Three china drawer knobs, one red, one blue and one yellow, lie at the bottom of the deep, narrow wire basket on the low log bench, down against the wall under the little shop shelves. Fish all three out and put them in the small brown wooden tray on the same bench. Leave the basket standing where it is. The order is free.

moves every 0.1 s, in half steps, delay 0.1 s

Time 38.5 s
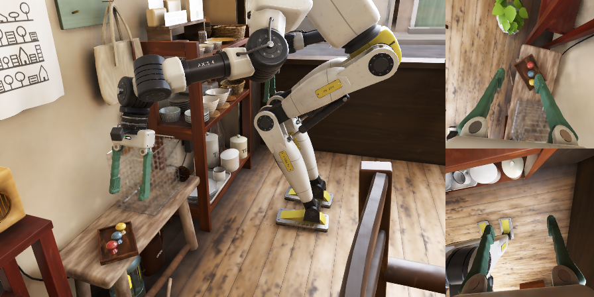C525 R558625667500600500536500593124e645545658 L438616437484595473406494534070e526538466

hold
hold
hold
hold
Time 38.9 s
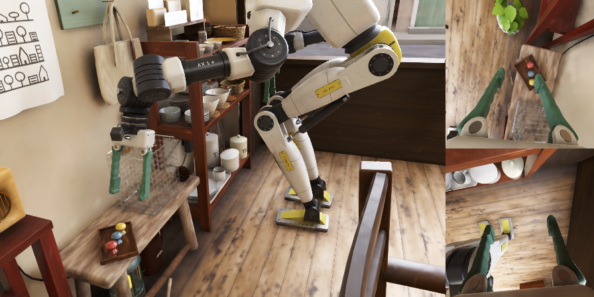C525 R558625667500600500536500593124e645545658 L438616437484595473406494534070e526538466

hold
hold
hold
hold
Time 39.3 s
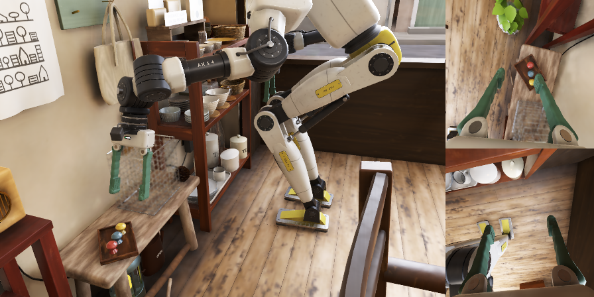C525 R558625667500600500536500593124e645545658 L438616437484595473406494534070e526538466

done
